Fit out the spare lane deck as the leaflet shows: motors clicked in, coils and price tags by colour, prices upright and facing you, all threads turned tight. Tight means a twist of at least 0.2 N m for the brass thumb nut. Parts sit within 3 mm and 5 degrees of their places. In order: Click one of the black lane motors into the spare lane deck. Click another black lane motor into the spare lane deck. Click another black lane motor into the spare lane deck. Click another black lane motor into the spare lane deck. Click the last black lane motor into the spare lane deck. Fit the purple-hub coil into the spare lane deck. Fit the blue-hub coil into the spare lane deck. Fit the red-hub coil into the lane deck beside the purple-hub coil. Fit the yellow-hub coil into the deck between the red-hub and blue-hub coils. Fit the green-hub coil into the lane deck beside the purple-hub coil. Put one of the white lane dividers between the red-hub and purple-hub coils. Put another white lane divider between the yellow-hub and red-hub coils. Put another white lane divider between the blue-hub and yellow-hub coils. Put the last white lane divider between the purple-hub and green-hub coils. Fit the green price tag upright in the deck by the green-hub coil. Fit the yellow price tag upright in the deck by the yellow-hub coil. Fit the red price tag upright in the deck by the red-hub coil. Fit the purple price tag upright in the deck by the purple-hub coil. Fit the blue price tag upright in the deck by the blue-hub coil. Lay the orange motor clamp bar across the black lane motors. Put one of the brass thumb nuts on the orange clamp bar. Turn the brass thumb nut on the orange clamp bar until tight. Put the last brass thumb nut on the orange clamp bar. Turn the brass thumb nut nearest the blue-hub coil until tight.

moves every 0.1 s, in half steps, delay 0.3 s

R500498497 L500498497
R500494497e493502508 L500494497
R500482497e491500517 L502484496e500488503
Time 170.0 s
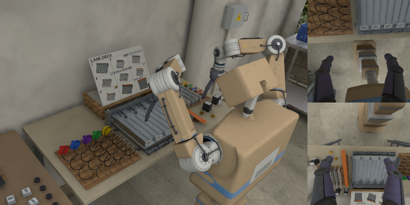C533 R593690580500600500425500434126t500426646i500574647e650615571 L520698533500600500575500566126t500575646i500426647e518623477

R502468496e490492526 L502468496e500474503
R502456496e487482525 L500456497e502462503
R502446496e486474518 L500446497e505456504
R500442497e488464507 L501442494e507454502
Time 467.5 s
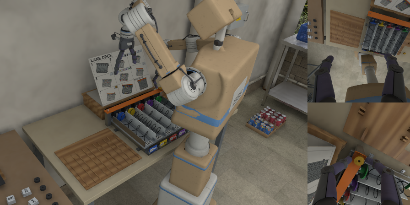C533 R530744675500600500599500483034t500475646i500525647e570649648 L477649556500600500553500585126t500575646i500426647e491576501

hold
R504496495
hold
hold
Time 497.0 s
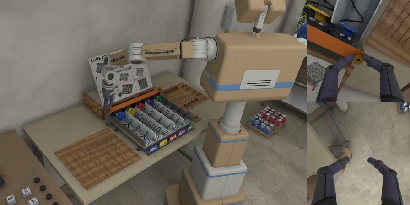C533 R701727714500600500597500524046t500469645i500531646e701669658 L452744601500600500452500412018t500517645i500482645e489640576

L504496505501620502500
L505496504502618499500
L506496505502622499500e501504507
L508496504500620500500e501506504
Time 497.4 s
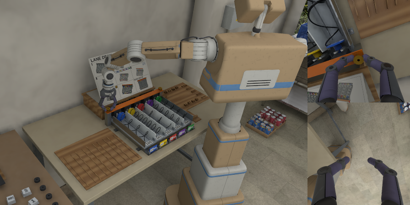C533 R701726714500600500597500524046t500469645i500531646e701669658 L451744600500600499403500477018t500517645i500482645e488637576

L508496504500620500500e502506506
L511496504500620500500e499504508
L511496504500622497500i500540475e503504508
L511496501500622497500e502504509
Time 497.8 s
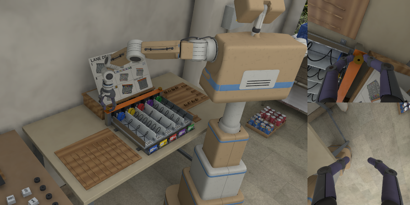C533 R701726714500600500597500524046t500469645i500531646e701669658 L450744601499600500418500557019t500518645i500483645e488638577

L511496501499622498500e503504510
L513496500500620500500e501500507
L513496497500622500500e499502506
L512496496500612497500e502500509
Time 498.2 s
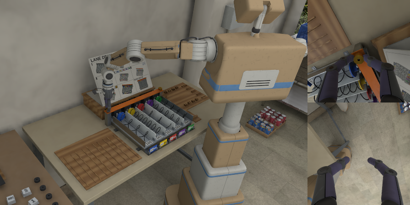C533 R701726714500600500597500524046t500469645i500531646e701669658 L450744601500600500498500600019t500518645i500482645e488638577

L512496496499572498500
hold
hold
hold
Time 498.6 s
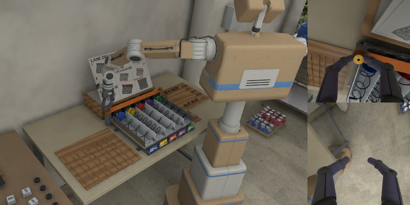C533 R701727714500600500597500524046t500469645i500531646e701669658 L450744602499600500565500576019t500517645i500482645e488637577

L511496494499494498500t500485493i500523490
L511494494499482498500t500499500i500501500
L511494494499444498500t500502500i500498500
L508494494500406500500t500504500i500497500
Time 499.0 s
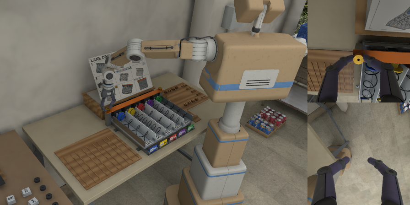C533 R701727714500600500597500524046t500469645i500531646e701669658 L450744602499600500566500575019t500517645i500482646e488637577

L506496495500384500500t500504500
L503496498500380500500
L502498499500382500500t500501500
L502498499501382502500
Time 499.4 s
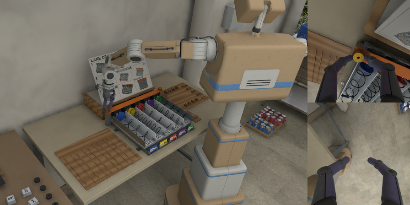C533 R701727714500600500597500524046t500469645i500531646e701669658 L452743601500600500515500599027t500521645i500478646e488638576

L503496498501382502500
L503494498500380500500
L503496498500382500500
L503498498500382500500
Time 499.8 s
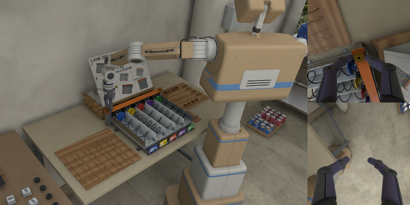C533 R701727714500600500597500524046t500469645i500531646e701669658 L451743601500600500436500577029t500523645i500477646e489640575

L503496498500382500500
L504496499500380500500
L504496499501380502500
L504496499501380502500t500501500i500499500
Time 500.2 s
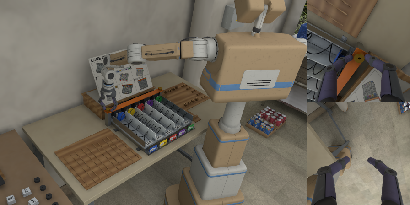C533 R701727714500600500597500524046t500469645i500531646e701669658 L451743601500600500400500504029t500523645i500477646e489642575

L505496496500380500500
L503496498500382500500
L503496498500380500500t500501500i500499500
L503496498500382500500
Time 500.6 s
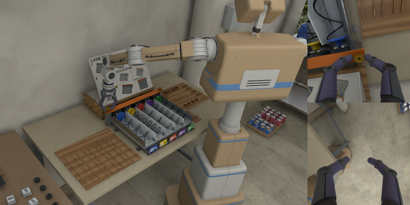C533 R701727714500600500597500524046t500469645i500531646e701669658 L451743601500600500439500421030t500523645i500477646e489644575

L505496496500380500500e502502506
L506496498500380500500
L504496499501382502500t500501500
L505498496501382502500
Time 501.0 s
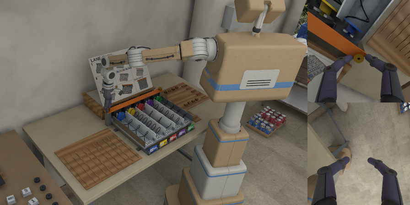C533 R701727714500600500597500524046t500469645i500531646e701669658 L451743601500600499519499402032t500524646i500476646e490646575

L503496498501382502500
L503496498500380500500
L506496498500380500500
L506496498500388500500
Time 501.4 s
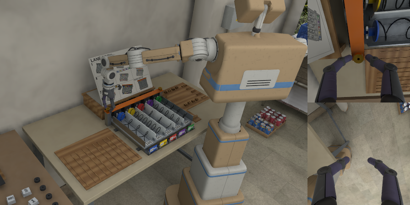C533 R701727714500600500597500524046t500469645i500531646e701669658 L451743601500600500580500440033t500525646i500476646e490647574

L505496496501428502500
hold
hold
L504496499500500500500
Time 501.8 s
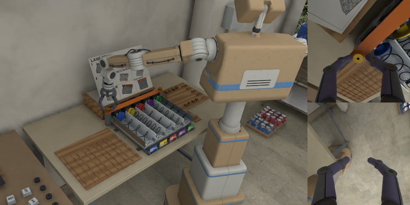C533 R701727714500600500597500524046t500469645i500531646e701669658 L451744601500600500600500508033t500525646i500476646e491649575

hold
hold
hold
hold
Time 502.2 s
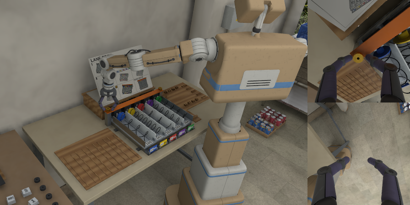C533 R701727714500600500597500524046t500469645i500531646e701669658 L451744601500600500599500510033t500525646i500476646e491649575

L504494495
hold
hold
hold
L504496499500504500500t500496500i500504500
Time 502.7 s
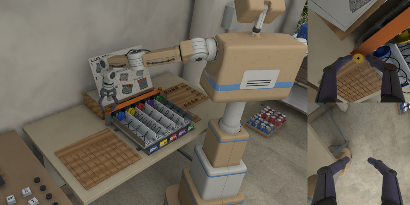C533 R701727714500600500597500524046t500469645i500531646e701669658 L451743601500600500599500510033t500525646i500476646e491649574

L503494500500510500500
L504494499500518500500i500504500
L503496498500530500500t500496500i500504500
L505496496500564500500i500499500
L506496498500598500500t500501500i500500501
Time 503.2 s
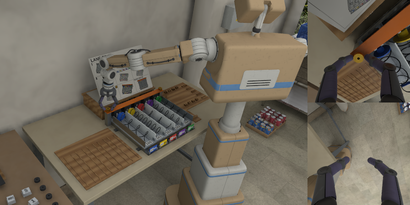C533 R701727714500600500597500524046t500469645i500531646e701669658 L451743601500600500600500504026t500521645i500479646e491649575

L505496496500618500500t500497499i500508498
L503496498500622500500t500492497i500516495
L504496499500620500500t500487496i500520492
L506496498500622500500
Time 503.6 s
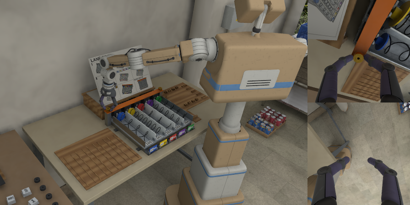C533 R701727714500600500597500524046t500469645i500531646e701669658 L451743601500600500578500437023t500520645i500480647e490647575

L505494496500620500500t500487496i500519493
L505496496500622500500
L506496498500620500500
L504494499500622500500
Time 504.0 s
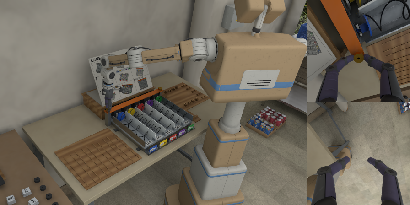C533 R701727714500600500597500524046t500469645i500531646e701669658 L451743601500600500513500401021t500519646i500481646e490646575

L504496499500620500500
L506496498500622500500
L506496498500624500500
L503496498500620500500
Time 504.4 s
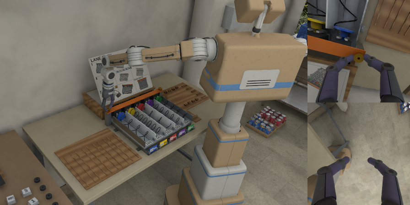C533 R701727714500600500597500524046t500469645i500531646e701669658 L451743601500600500435500424021t500519646i500482646e489644575

L503496498500622500500
L505496496500624500500e499488508
L506496498500622500500
L504496499500622500500
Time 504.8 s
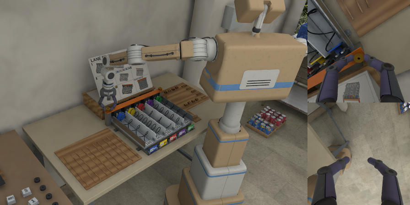C533 R701727714500600500597500524046t500469645i500531646e701669658 L451743601500600500401500511021t500519646i500482646e489642575

L503496498500622500500
L503496498500624500500
L504496499500620500500
L504496499500622500500
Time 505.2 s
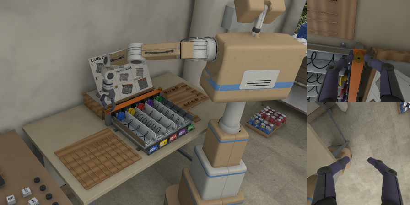C533 R701727714500600500597500524046t500469645i500531646e701669658 L451743601501600500436500577021t500519646i500482646e489640576

L504496499501622502500
L503496498501614502500
L505496496500576500500
hold
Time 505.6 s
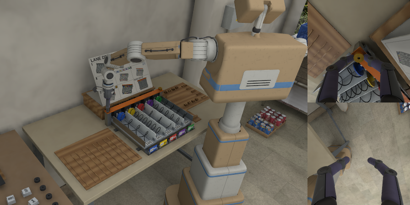C533 R701727714500600500597500524046t500469645i500531646e701669658 L451743601500600500516500599021t500519646i500482647e488638576

L504496499500506500500
hold
L504496499500498500500t500490496i500514495
L504496499500494500500t500497499i500505499
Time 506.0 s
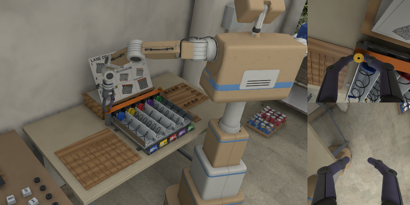C533 R701727714500600500597500524046t500469645i500531646e701669658 L451743601500600500548500588021t500519646i500482647e488638577

L503496498500482500500t500501500i500499500
L503496498500442500500t500504500i500497500
L503496498500402500500t500505500i500496499
L503496498501378502500t500506500i500495499
L503496498500376500500t500503500
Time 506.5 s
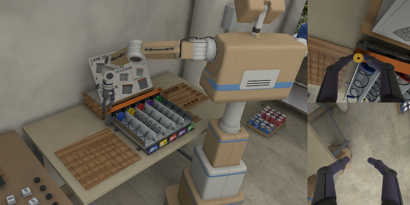C533 R701727714500600500597500524046t500469645i500531646e701669658 L451743601500600500539500592024t500520646i500480647e488638577

L503496498500376500500i500498500
L503496498500376500500
L503496498500376500500
L503496498500376500500
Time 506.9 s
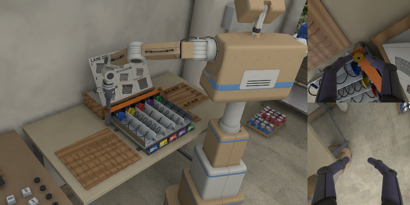C533 R701727714500600500597500524046t500469645i500531646e701669658 L451743601501600500457500590034t500526646i500475646e489640576

L504496499500376500500e502506506
L504496499500376500500
L503496498500376500500
L503498498500376500500
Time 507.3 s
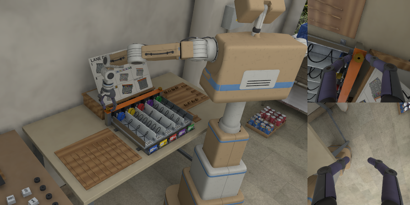C533 R701727714500600500597500524046t500469645i500531646e701669658 L451743601500600500403500524034t500525646i500475646e489642575

L503496498500374500500
L505496496500376500500
L505496496500378500500
L506496498500374500500
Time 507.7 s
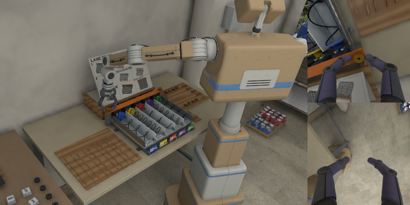C533 R701727714500600500597500524046t500469645i500531646e701669658 L451743601500600500420500440034t500525646i500475646e489644575

L504496499500374500500
L503496498500376500500
L503496498500374500500
L503496498500376500500
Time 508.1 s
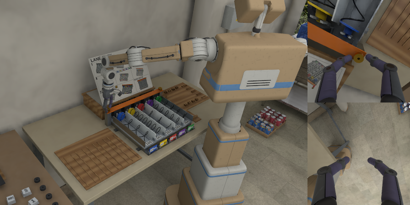C533 R701727714500600500597500524046t500469645i500531646e701669658 L451743601500600500505500400034t500525646i500475646e490646575

L505496496500374500500
L506496498500378500500
L504496499501376502500e501504502
L503496498500382503500
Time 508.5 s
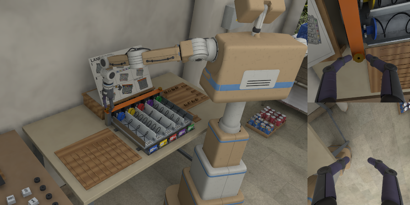C533 R701727714500600500597500524046t500469645i500531646e701669658 L451743601501600500574499433034t500525646i500475646e491648576

L505496496500424500500
L505496496500468500500
L504496499
hold
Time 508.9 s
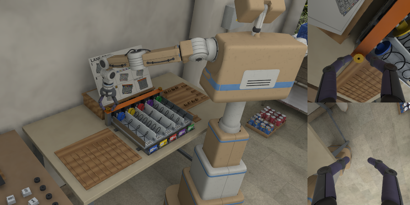C533 R701727714500600500597500524046t500469645i500531646e701669658 L451743601500600500600500509034t500525646i500475646e491649576

hold
L504494499500504500500t500495500i500504500
L504494499500508500500
L506496498500518500500t500495500i500504500
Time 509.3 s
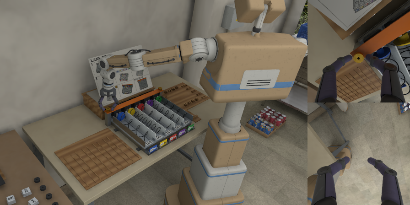C533 R701727714500600500597500524046t500469645i500531646e701669658 L451743601500600500599500515034t500525646i500475646e491649576

L505496496500532500500t500495500i500504500
L505496496500566500500t500495500i500504500
L503496498501598502500t500499500i500501500
L503496498501616502500t500495498i500508498
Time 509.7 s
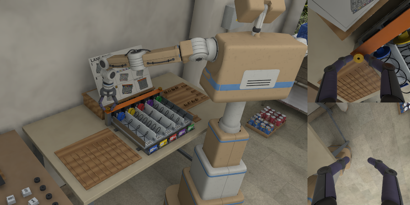C533 R701727714500600500597500524046t500469645i500531646e701669658 L451743601500600500600500502025t500520646i500479646e491649576

L504496495500620500500t500490495i500515494
L503496498500624500500t500486494i500519492
L503496498500622500500t500487495i500518493
L503494498500622500500t500486495i500518493
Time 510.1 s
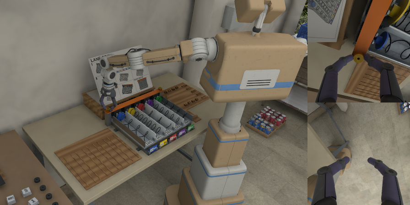C533 R701727714500600500597500524046t500469645i500531646e701669658 L451743602500600500581500441023t500519646i500480647e490647575

L503494498500622500500
L502494499500620500500
L502494499500622500500
L503496500501622502500
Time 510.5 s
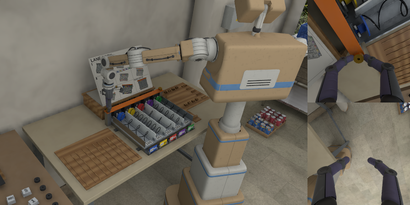C533 R701727714500600500597500524046t500469645i500531646e701669658 L451743601500600500508500400021t500519646i500481646e490646575

L503496500501622502500
L503494500500622500500
L504494502500622500500
L504496502500622500500
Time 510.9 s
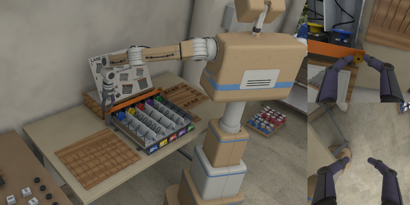C533 R701727714500600500597500524046t500469645i500531646e701669658 L451744601500600500429500429021t500518646i500481646e489644575

L506496501500620500500
L506494501500624500500
L506494501502622499500
L506496501502620499500
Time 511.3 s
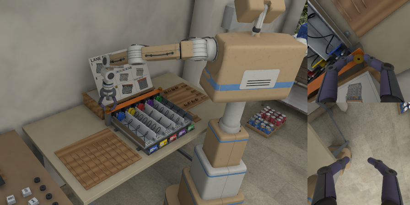C533 R701726714500600500597500524046t500469645i500531646e701669658 L451744601500600499400500508021t500518646i500481646e489642576

L507496499500620500500
L508494501500620500500e501486507
L507496499500624500500
L509496498500622500500
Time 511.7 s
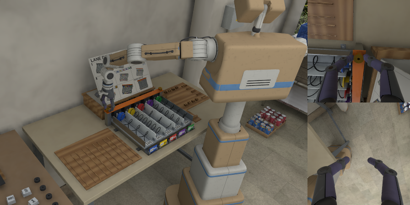C533 R701727714500600500597500524046t500469645i500531646e701669658 L450744601500600500441500580021t500518646i500481646e489641576

L509496498500614500500
L508496497500572500500
L508496497500530500500
hold
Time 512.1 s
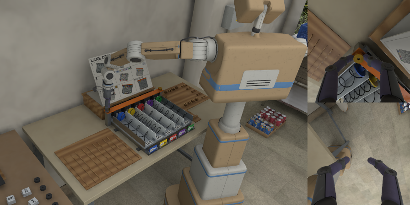C533 R701727714500600500597500524046t500469645i500531646e701669658 L451744602500600500531500595021t500518646i500481646e488638576

hold
L508494497499494498500t500490496i500514495
L508494497499482498500t500497499i500505499
L508496497500442500500t500501500i500499500
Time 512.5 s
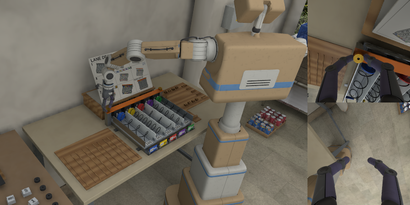C533 R701727714500600500597500524046t500469645i500531646e701669658 L451744602499600500544500590021t500518646i500481646e488638576

L505496496500402500500t500503500i500497500
L505496496500380500500t500504500i500496500
L503496498500374500500
L503498498500374500500i500499500
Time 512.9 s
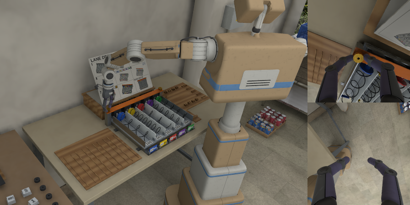C533 R701727714500600500597500524046t500469645i500531646e701669658 L451743601500600500520500598024t500520646i500479646e488638576

L502498499500376500500t500502500
L503496498500374500500i500499500
L503496498500376500500
L503496498500378500500
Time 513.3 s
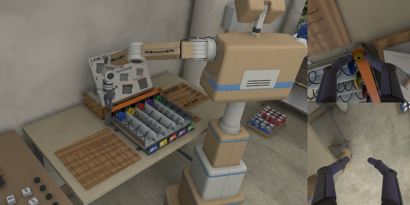C533 R701727714500600500597500524046t500469645i500531646e701669658 L451744601500600500429500570030t500523646i500476646e489641576

L506496498500376500500
L504496499500378500500
L503496498500376500500e504504505
L503496498500378500500
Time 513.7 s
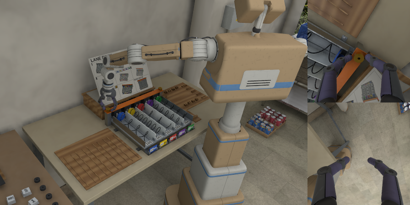C533 R701727714500600500597500524046t500469645i500531646e701669658 L451743601500600500400500501033t500525646i500476647e489643575

L503494498501376502500
L505496496500376500500
L505496496500376500500
L504498499500376500500
